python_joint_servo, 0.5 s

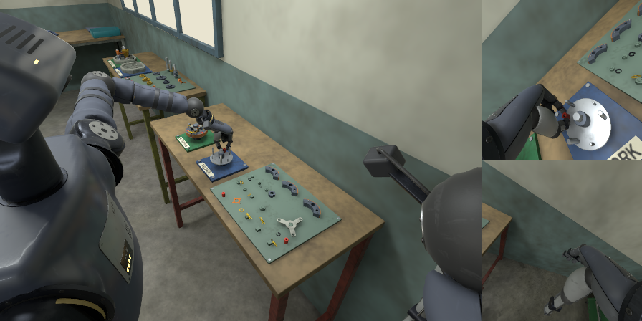R joints 100 60 -62 111 -101 98 -133, 505 -275 356, 0 0 -100, 100 0 0, 96, tips 15 -12 123, 21 106 124, 4 106 125, -13 107 122, -28 104 102. L joints 50 98 -72 98 86 -31 9, 448 561 54, 0 0 -100, -100 -7 0, 3, tips 16 -32 124, 16 -57 126, 6 -44 69, -10 -42 60, -22 -40 55. Torso joints 703. Base. Camera 234 -338 672, 24 77 -60, 95 -30 0
right.servo_j([1.743, 1.048, -1.091, 1.940, -1.764, 1.711, -2.319])
right.gripper.move(0.096)
right.move_thumb(0.015, -0.012, 0.123)
right.move_index(0.021, 0.106, 0.124)
right.move_middle(0.004, 0.106, 0.125)
right.move_ring(-0.013, 0.107, 0.122)
right.move_little(-0.028, 0.104, 0.102)
left.servo_j([0.867, 1.705, -1.256, 1.717, 1.503, -0.536, 0.164])
left.gripper.move(0.003)
left.move_thumb(0.016, -0.032, 0.124)
left.move_index(0.016, -0.057, 0.126)
left.move_middle(0.006, -0.044, 0.069)
left.move_ring(-0.010, -0.042, 0.060)
left.move_little(-0.022, -0.040, 0.055)
torso.move(0.703)
base.move(0.000, 0.000, 0.000)

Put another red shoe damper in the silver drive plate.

left.servo_j([0.867, 1.705, -1.256, 1.716, 1.503, -0.535, 0.163])
left.gripper.move(0.012)
left.move_thumb(0.015, -0.028, 0.124)
left.move_index(0.015, -0.066, 0.126)
left.move_middle(0.006, -0.043, 0.071)
left.move_ring(-0.010, -0.042, 0.062)
left.move_little(-0.022, -0.040, 0.057)
base.move(0.000, 0.000, -0.001)
